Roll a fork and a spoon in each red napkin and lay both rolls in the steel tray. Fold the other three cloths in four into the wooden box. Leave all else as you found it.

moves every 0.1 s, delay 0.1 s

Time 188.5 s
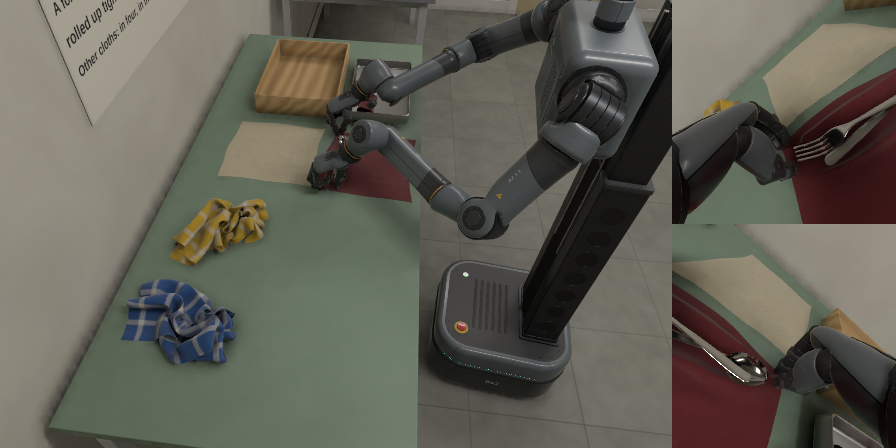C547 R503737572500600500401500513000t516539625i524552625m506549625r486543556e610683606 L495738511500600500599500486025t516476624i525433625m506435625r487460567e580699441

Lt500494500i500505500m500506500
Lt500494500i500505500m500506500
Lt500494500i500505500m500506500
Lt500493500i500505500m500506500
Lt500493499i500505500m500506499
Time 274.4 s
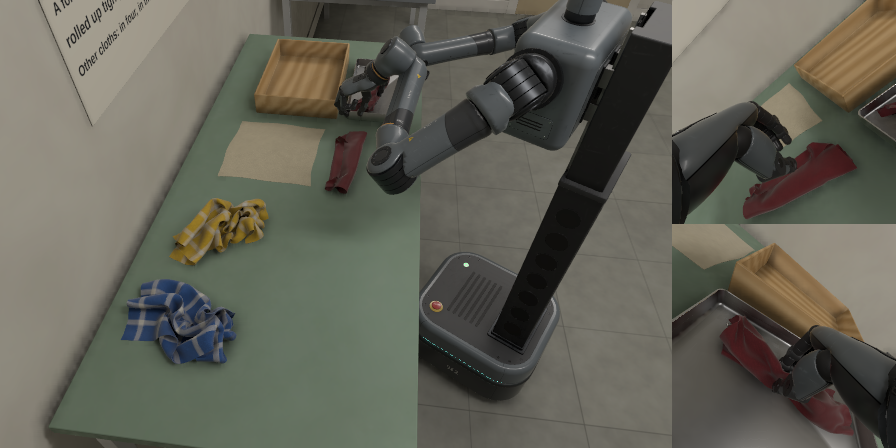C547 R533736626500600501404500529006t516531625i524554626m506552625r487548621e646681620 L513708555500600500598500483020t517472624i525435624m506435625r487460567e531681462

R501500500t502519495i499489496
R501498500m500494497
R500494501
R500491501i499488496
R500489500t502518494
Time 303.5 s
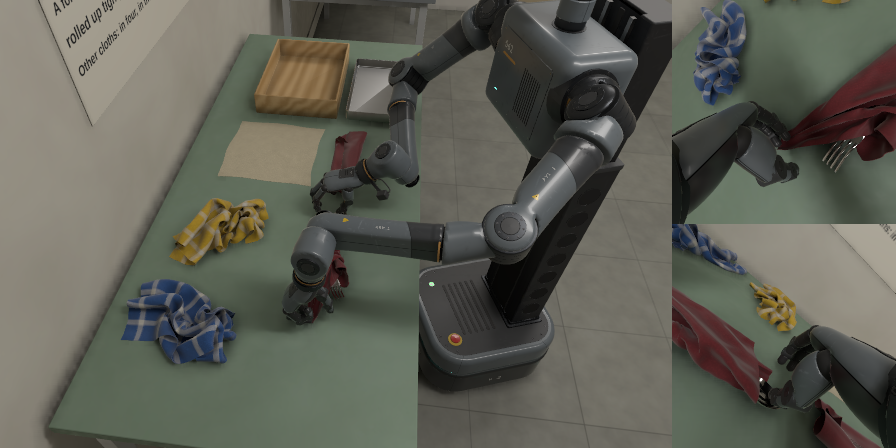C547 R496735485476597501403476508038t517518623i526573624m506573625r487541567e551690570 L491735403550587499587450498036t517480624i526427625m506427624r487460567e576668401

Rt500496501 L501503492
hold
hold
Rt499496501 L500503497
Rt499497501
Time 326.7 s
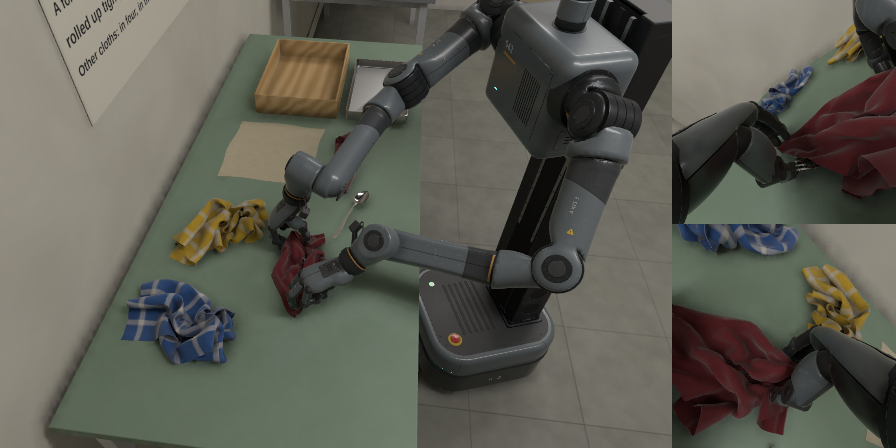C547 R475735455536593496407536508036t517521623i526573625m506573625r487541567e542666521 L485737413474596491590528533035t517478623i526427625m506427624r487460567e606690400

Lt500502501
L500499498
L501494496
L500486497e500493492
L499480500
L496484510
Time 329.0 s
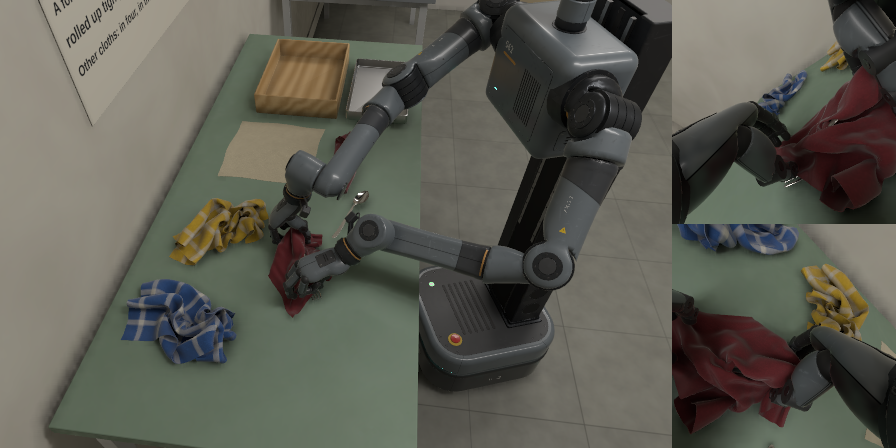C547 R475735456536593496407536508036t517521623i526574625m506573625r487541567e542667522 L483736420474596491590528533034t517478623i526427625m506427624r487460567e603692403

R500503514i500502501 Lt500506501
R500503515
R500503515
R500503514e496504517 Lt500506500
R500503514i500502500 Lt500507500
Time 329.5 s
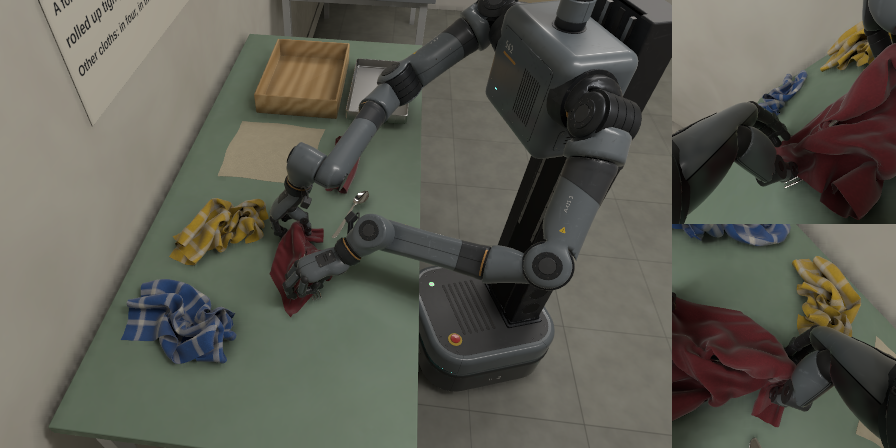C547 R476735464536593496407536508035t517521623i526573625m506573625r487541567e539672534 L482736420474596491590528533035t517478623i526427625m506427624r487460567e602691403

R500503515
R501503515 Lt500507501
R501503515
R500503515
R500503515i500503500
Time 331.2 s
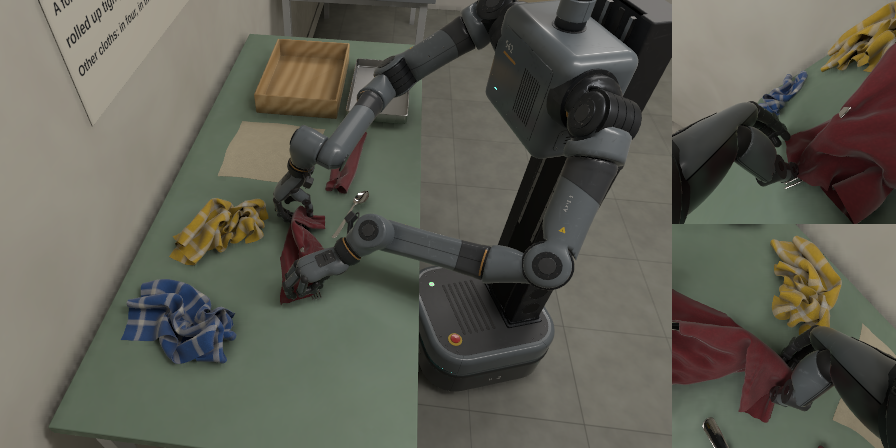C547 R476736479536593497407536508030t517523623i526570624m506570624r487541567e539677550 L482736420474596491590528533036t517479624i526427625m506427624r487460567e602691403

R498504500501500504500t500504500i500496500m500495500
R498504500501500504500t500504500i500496500m500495500 L501507499
R498503500501500504500i500496500m500495500
R498503500500500504500t500504500i500497500m500495500
R498503500500500505500t500504500i500497500m500495500
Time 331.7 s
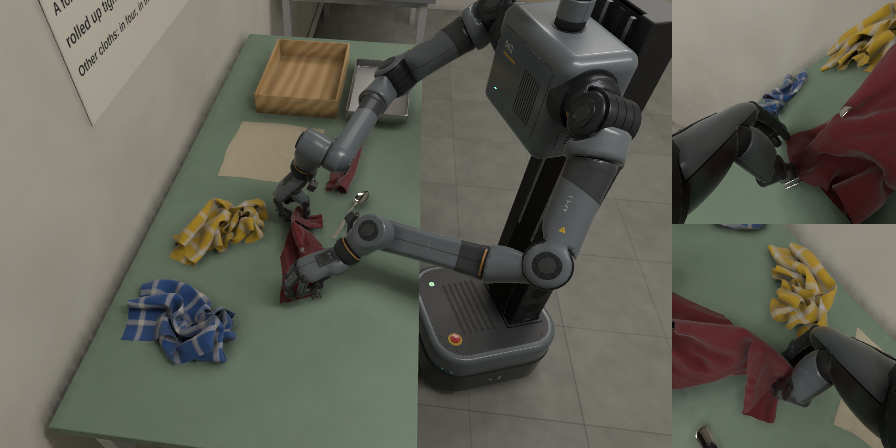C547 R475737479528596497404528508017t517529624i525562624m506562624r487541567e539678552 L482736420474596491590528533036t517479624i526427625m506427624r487460567e602691403

R498503500501500505500t500504500i500497500m500495500
R498503500501500504500t500504500i500497501m500495500
R498503500500500504500t500504500i500498501m500495500
R497503500t500504500i500497501m500495500 Lt500509500
R497503501t500505500i500496500m500495500
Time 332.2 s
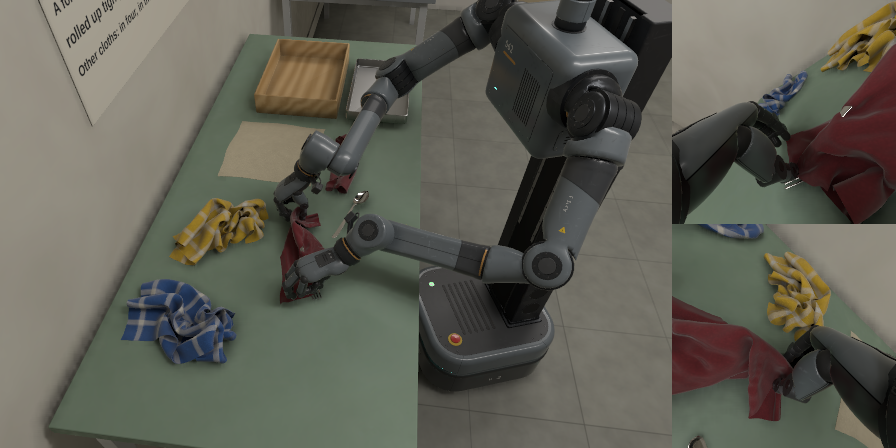C547 R474737479520598498402520508003t517535624i524555624m506554624r487541567e540680553 L482736420474596491590528533036t517479623i526427625m506427624r487460567e602691403

R497503500t500505500i500496500m500495500
R497503500t500505500i500496500m500495500
Rt500506499i500496500 Lt500508501
Rt500503499i500496500
Rt501510497i500498499m500497498
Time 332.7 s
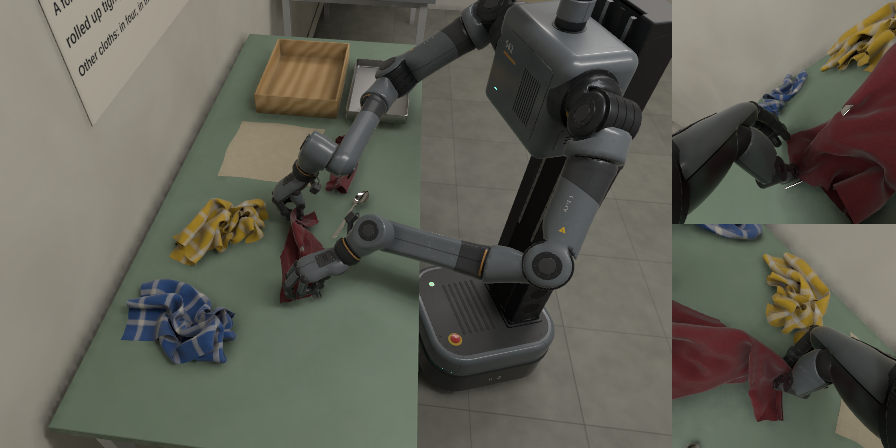C547 R473737479520598498402520508000t516535625i524550625m506549625r487541567e540679553 L482736420474596491590528533037t517480623i526427625m506427624r487460567e602691403

Rt502517495i500495498m500494497r500500497
Rt503524491i499492496m500491495
Rt503525491r500500497 Lt499507502
Ri499492496m500491495r500500497
Rr500500497
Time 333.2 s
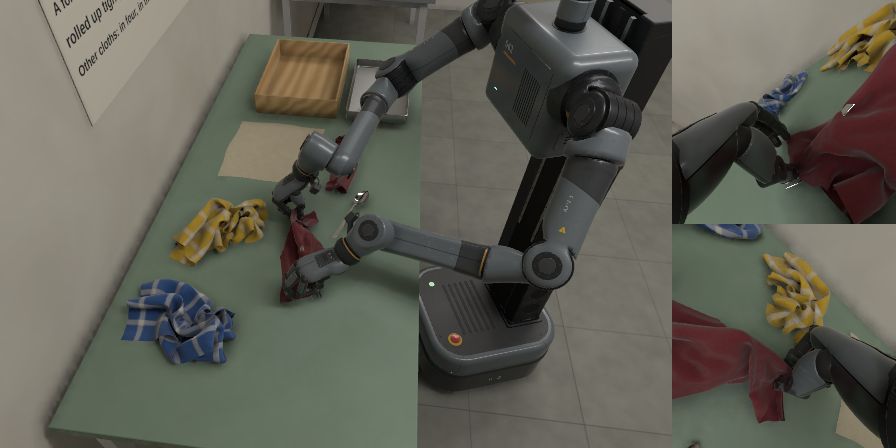C547 R473738479520598498402521508000t516535625i524549624m506547624r487541563e540679553 L482736420474596491590528533036t517480624i526427625m506427624r487460567e602691403

Rr500500497
Rr500500497
hold
R499502500t503526491i499491496r500501497 Lt499508500
R499500500t504533486i499487494m500487492
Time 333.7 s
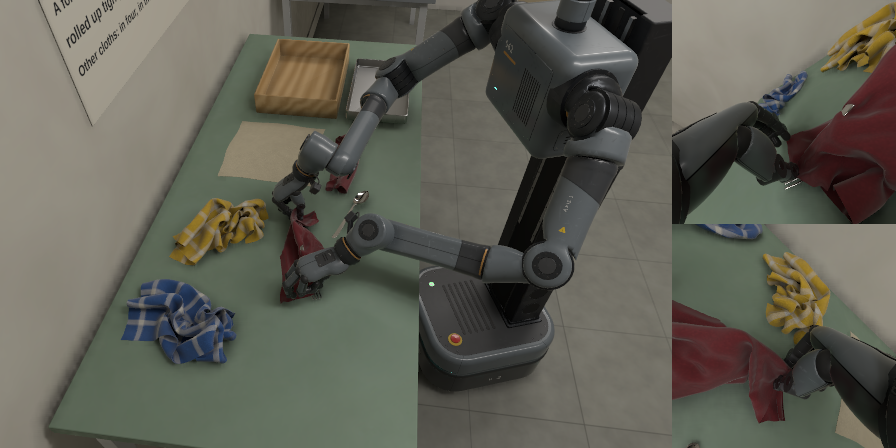C547 R473737479520598498402521508000t516535625i524549624m506547624r487541558e540679553 L482736420474596491590528533036t517480624i526427625m506427624r487460567e602691403

R499498501501500501500t505535485i499486494
R499494502501500502500r500501499
R499490502500500503500e497496508 Lt500507500
R498488503500500504500
R498488504500500503500
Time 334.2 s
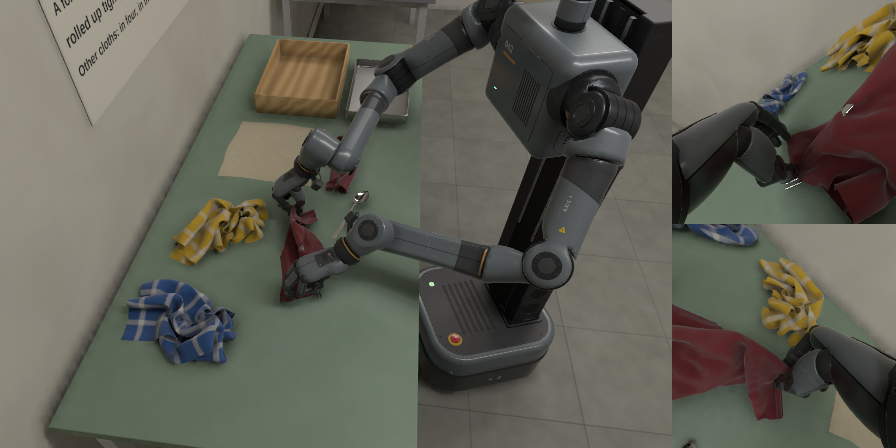C547 R473733480516599498402516508000t516536625i524549624m506547624r486543556e539678556 L482736420474596491590528533037t517480623i526427625m506427624r487460567e602691403

R498490505500500503500
R498492507501500503500
R498494510501500502500
R498495512500500502500 Lt500506501
R498495513500500502500
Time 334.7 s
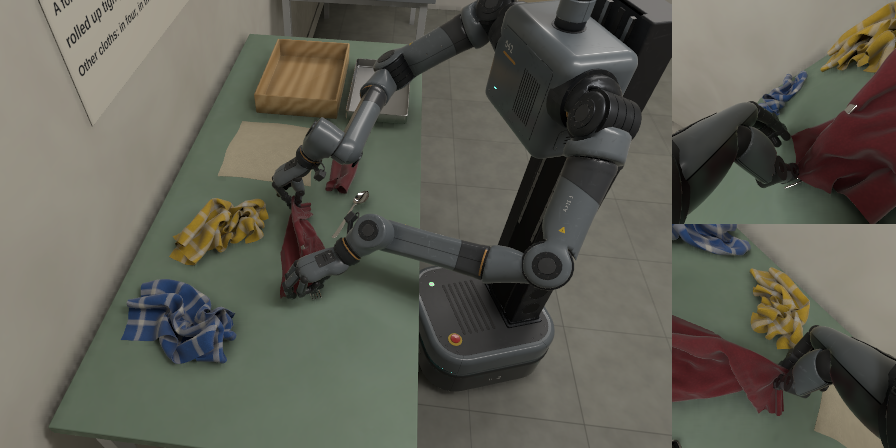C547 R472729485511599499401511508000t516536625i524549624m506547624r486543556e539678561 L482736420474596491590528533037t519480623i526427625m506427624r487460567e602691403

R497495513501501502500 Lt498506501
R496495513501501502500 Lt496506500
R496495514501500502500 Lt494506500
R498495512500500503500 Lt495505500
R498495511500500503500
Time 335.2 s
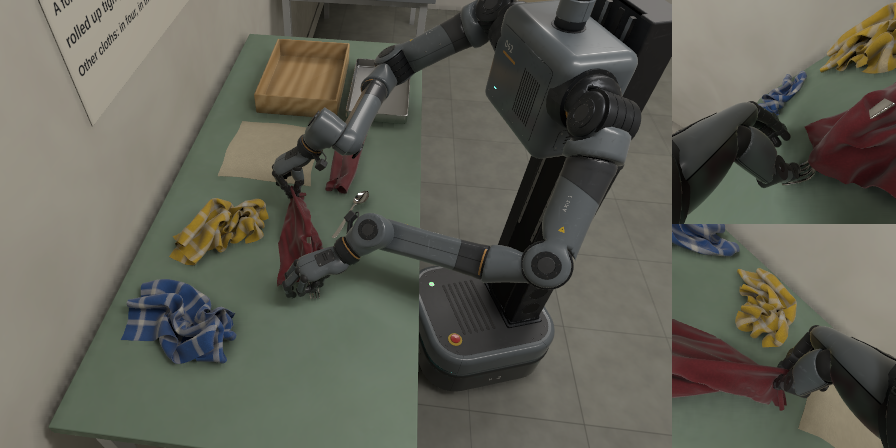C547 R471726491507600499401507508000t516536625i524549624m506547624r486543556e540678566 L482736420474596491590528533037t518480623i526427625m506427624r487460567e602691403

R498496511500500502500 Lt495504501
R497496512501500502500
R498495511501500502500
R497495512501500502500
R498496509500500502500
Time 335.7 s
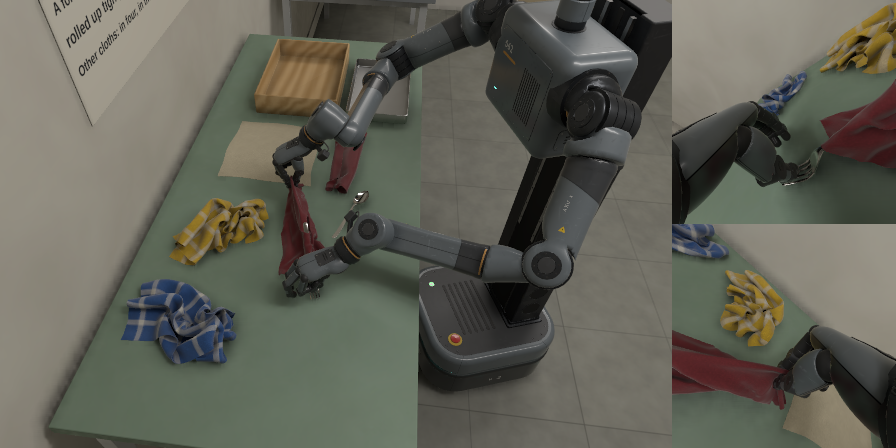C547 R470723498501600500400501508000t516536625i524550625m506547624r486543556e542678574 L482736420474596491590528533037t516480624i526427625m506427624r487460567e602691403

R498498507
R498499504500500501500
Re499497504
Lt497504500
hold
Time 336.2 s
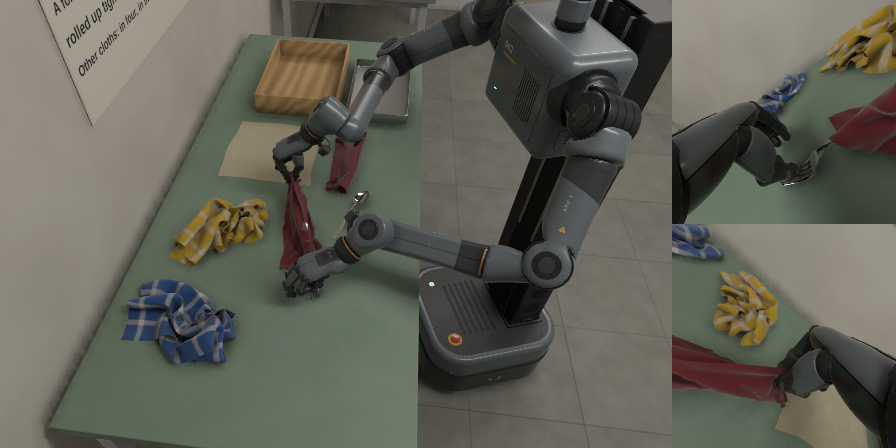C547 R470722500500600500400500508000t516536625i524550625m506547624r486543556e542677576 L482736420474596491590528533036t516480624i526427625m506427624r487460567e602691403

hold
hold
Lt498504500
hold
hold
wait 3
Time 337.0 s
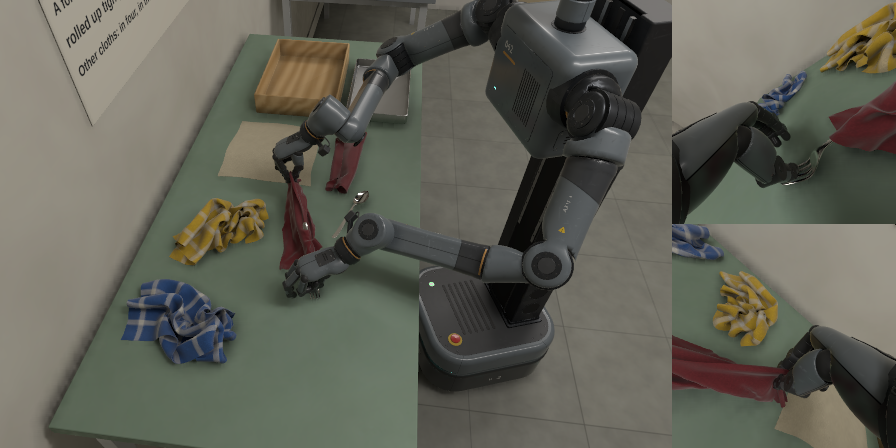C547 R470722500500600500400500508000t516536625i524550625m506547624r486543556e542677576 L482736420474596491590528533036t517480623i526427625m506427624r487460567e602692403

hold
hold
hold
hold
hold
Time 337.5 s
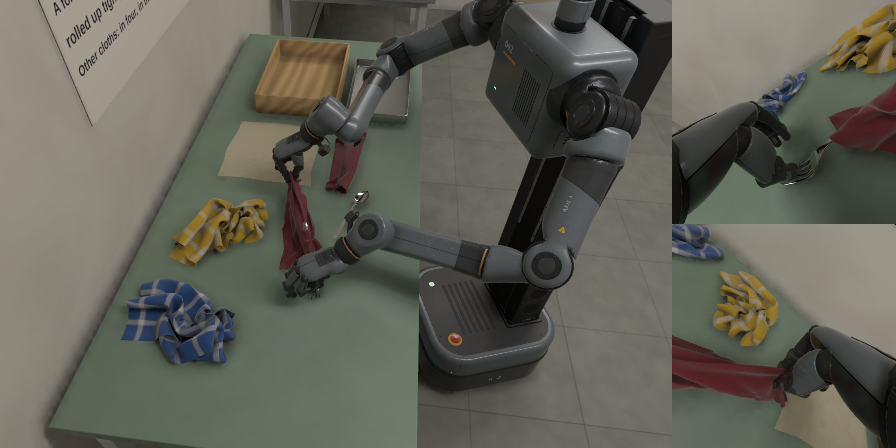C547 R470722500500600500400500508000t516536625i524550625m506547624r486543556e542677576 L482736420474596491590528533036t517480623i526427625m506427624r487460567e602692403

hold
Lt498503501
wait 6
Lt498504500
hold
hold
hold
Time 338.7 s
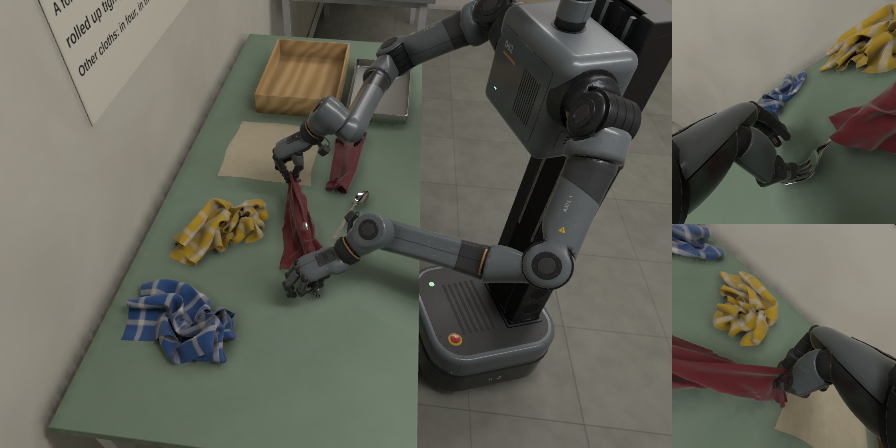C547 R470722500500600500400500508000t516536625i524550625m506547624r486543556e542677576 L482736420474596491590528533036t517479623i526427625m506427624r487460567e602692403

hold
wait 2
R499499502
R499497504
R498495506
R497494508
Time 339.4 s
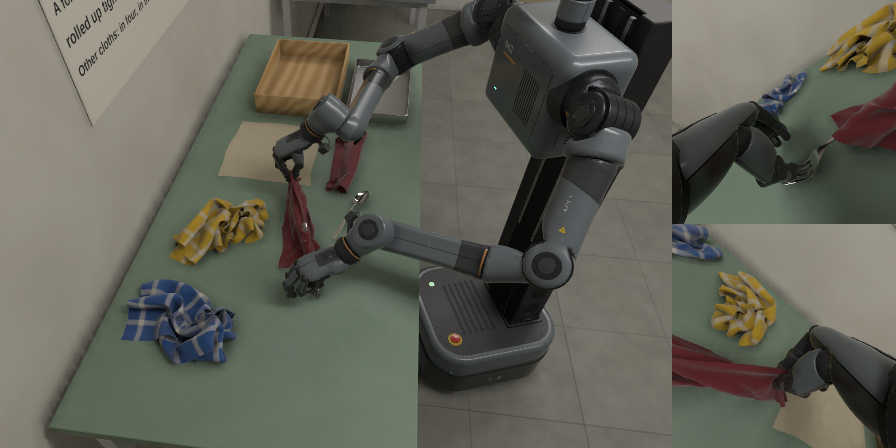C547 R470720501500600500400500508000t516536625i524550625m506547624r486543556e542677577 L482736420474596491590528533036t517479623i526427625m506427624r487460567e602692403

R497494509 Lt497503500
R498494509
R498493509
R498493508
R498495507
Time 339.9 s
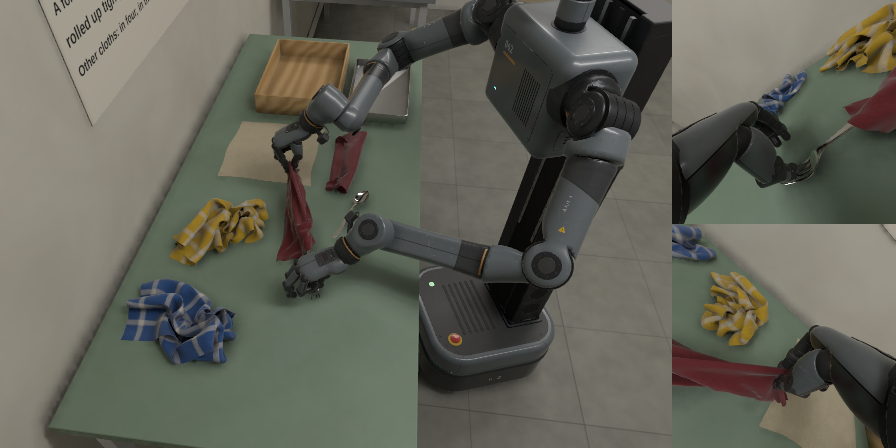C547 R469717506500600500400500508000t516536625i524550625m506547624r486543556e542675581 L482736420474596491590528533036t517479623i526427625m506427624r487460567e602692403

R498497505 Lt498503501
R498498503
hold
hold
hold
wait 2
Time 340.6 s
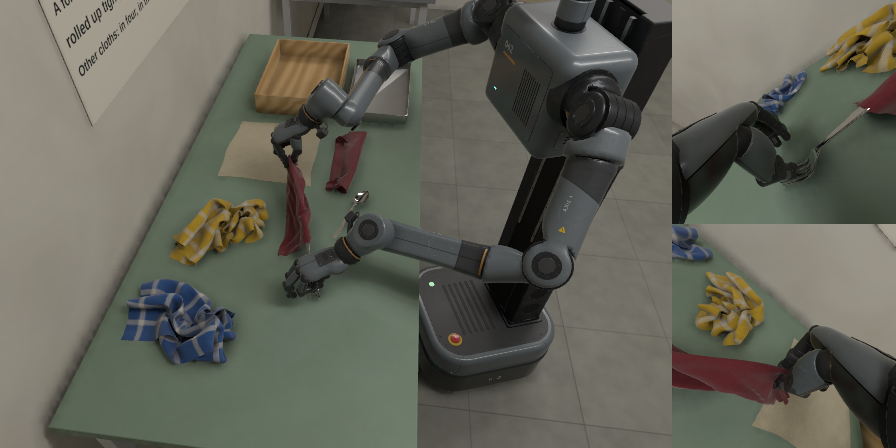C547 R468715508500600500400500508000t516536625i524550625m506547624r486543556e543675582 L482736420474596491590528533036t516479624i526427625m506427624r487460567e602692403

R499502498
hold
Lt499504500
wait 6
Lt499504501
hold
L501506496
L501506494
L502505489499499500500
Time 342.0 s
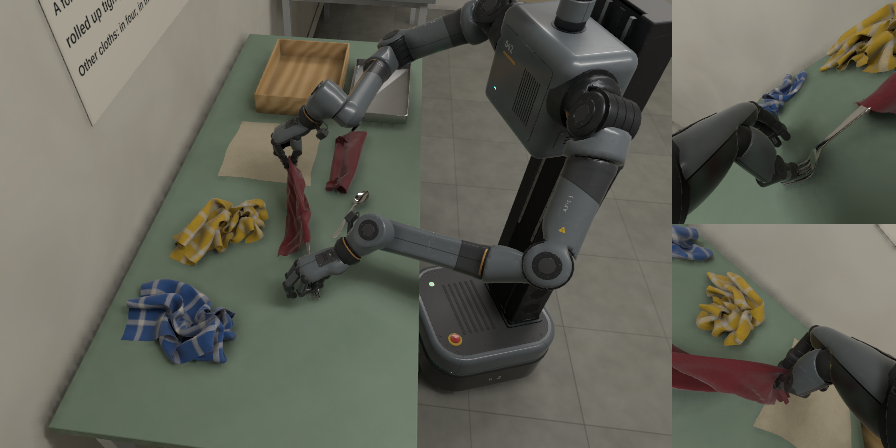C547 R468716508500600500400500508000t516536625i524550625m506547624r486543556e543675582 L482736420474596491590528533036t518479624i526427625m506427624r487460567e603691403

R499500499 L504505485e505496493
L505504482499499500500
L505504480500498500500t497504500
L505505479
L506505479499498499500
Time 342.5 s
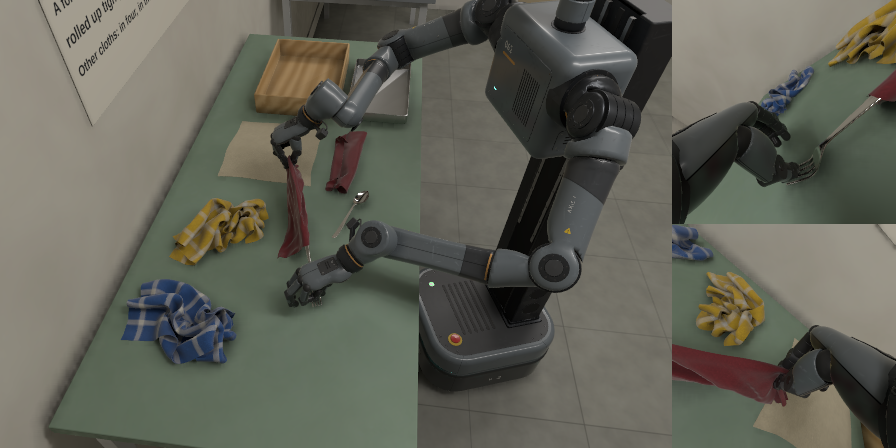C547 R468716508500600500400500508000t516536625i524550625m506547624r486543556e543675582 L484736413474596491590528534036t518480624i526427625m506427624r487460567e605690400

L506504478499498499500t497503501
L505504478500498500500
L505504478
L506505479499498500500t497503500
L506505479
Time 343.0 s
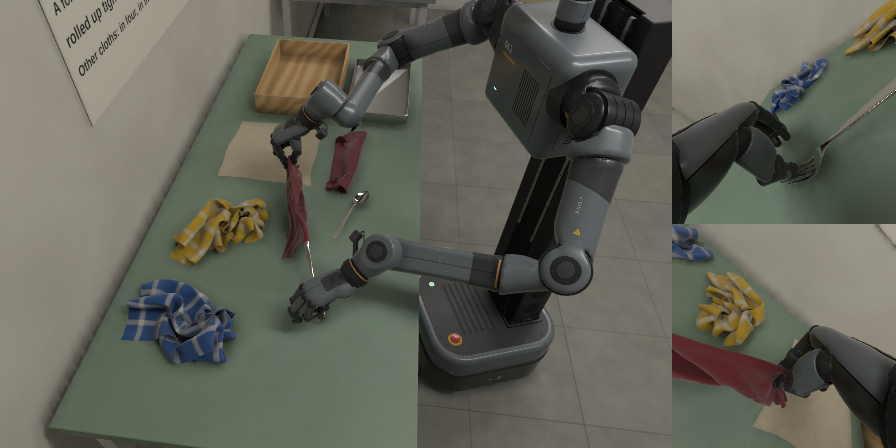C547 R468716508500600500400500508000t516536625i524550625m506547624r486543556e543675582 L487736402474596490589528537036t517479624i526427625m506427624r487460567e609688396

L506505478499498500500
L505504478
L505505478500498499500e505494494
L505504481e504495494
L504504485499499500500e504497496
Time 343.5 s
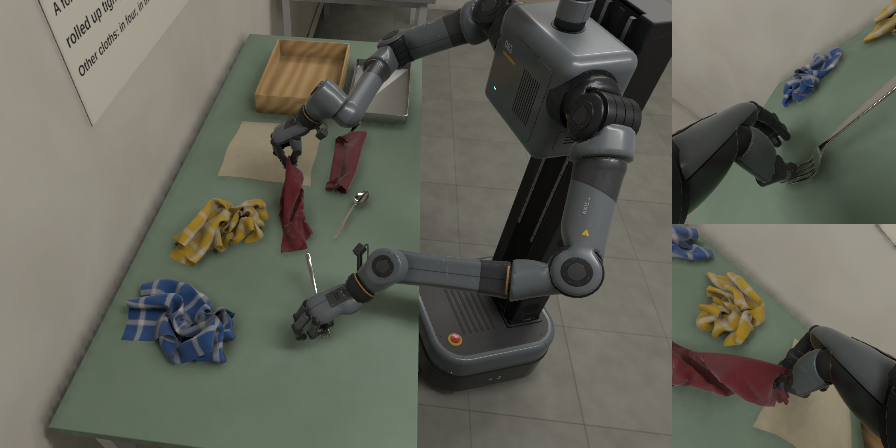C547 R468716508500600500400500508000t516536625i524550625m506547624r486543556e543675582 L489736392475596489587527540036t516479624i526427625m506427624r487460567e611685393

L503504491499499500500
Lt499504500
hold
hold
hold
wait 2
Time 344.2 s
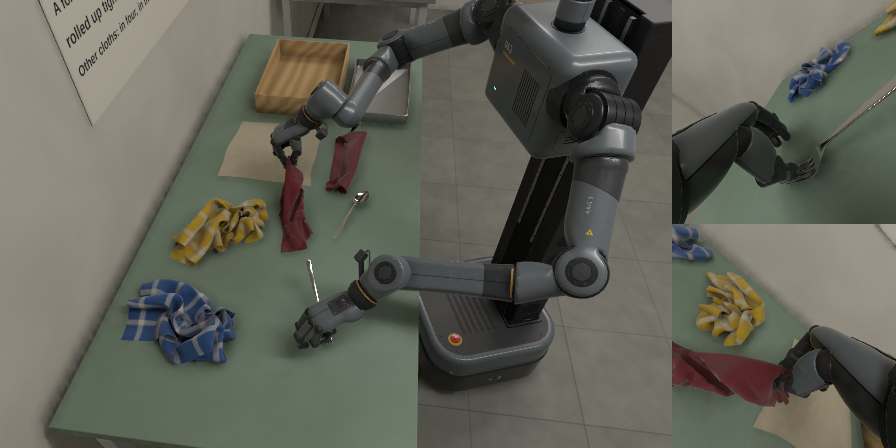C547 R468716507500600500400500508000t516536625i524550625m506547624r486543556e542675582 L490736389475596488587528541037t517480623i526427625m506427624r487460567e612684393

Lt499504500
hold
Lt500504500
hold
Lt500503501
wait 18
Lt500503500
hold
L500504498
L500504494
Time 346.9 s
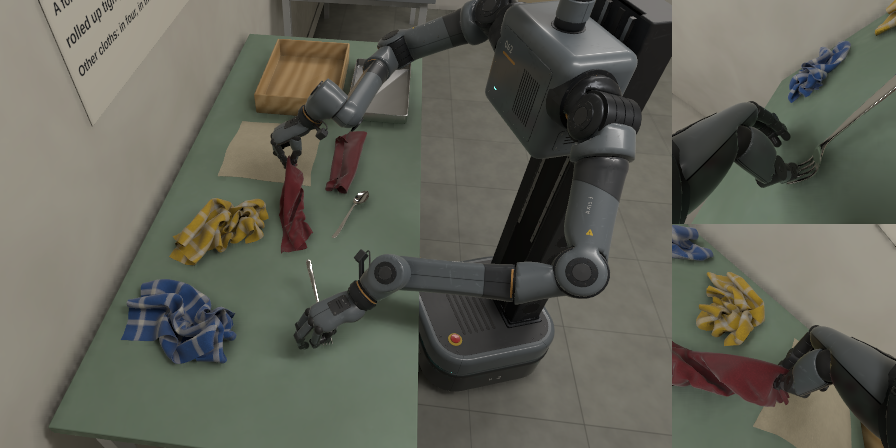C547 R468716508500600500400500508000t516536625i524550625m506547624r486543556e543675582 L490736389475596488587527541037t517480623i526427625m506427624r487460567e612684393

L501504489500499500500
L501504481500498500500
L501504476500498500500
L502504473499498500500t498501500
L502504473499497500500
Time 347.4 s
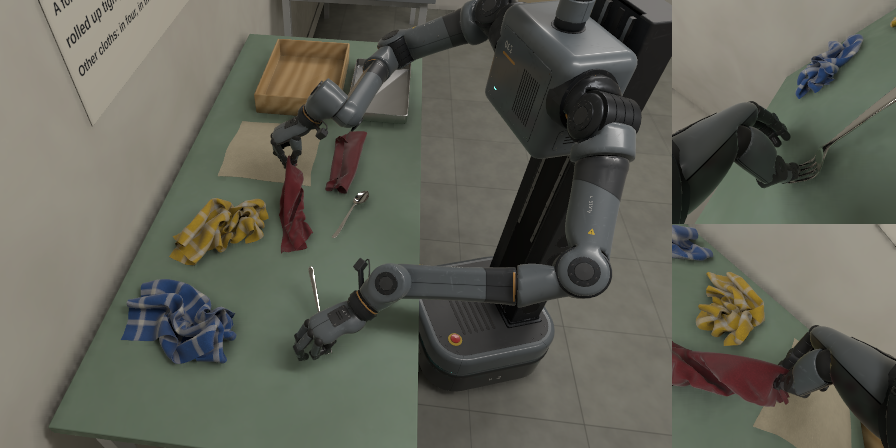C547 R468716508500600500400500508000t516536625i524550625m506547624r486543556e543675582 L490736380475596488586527543037t518480623i526427625m506427624r487460567e612683391

L502503473500497500500t497501501
L501503473500497500500
L501503473
L502503473499498500500
L502503473499497500500t498502500e498494497
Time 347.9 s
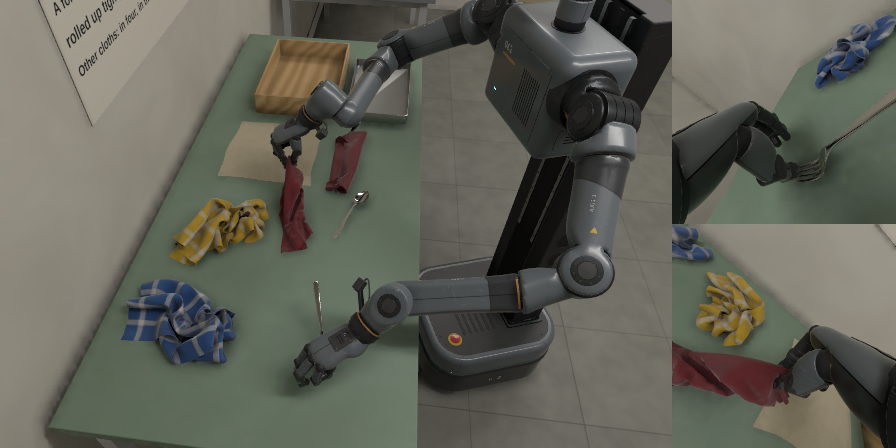C547 R468716508500600500400500508000t516536625i524550625m506547624r486543556e543675582 L491736366476596487584527547036t517479624i526427625m506427624r487460567e611681390

L502503473
L501503473500498500500
L501503474500497500500
L502503474499497500500
L502503474
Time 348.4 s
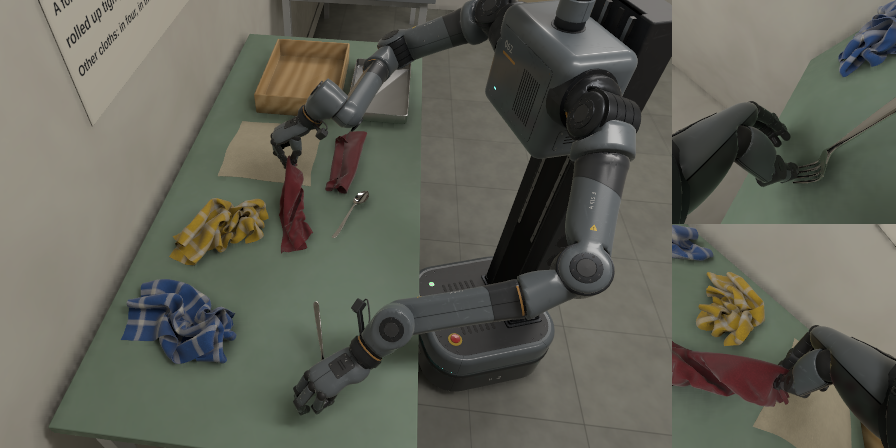C547 R468716508500600500400500508000t516536625i524550625m506547624r486543556e543675582 L491736353477596486582527551036t517479624i526427625m506427624r487460567e609678389

L502502477499498500500
L501501481500498500500
L500499489t500501500
L501496496t501500500
L501495499t501499500
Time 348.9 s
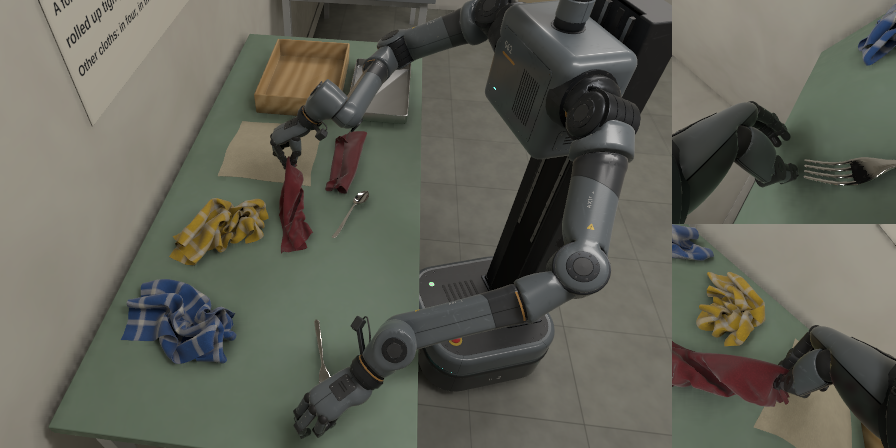C547 R468716507500600500400500508000t516536625i524550625m506547624r486543556e542675582 L492736345477596485581527552038t516481624i526427625m506427624r487460567e607676388

L500495500
L500495500
L500495500
L500493501
L499490502
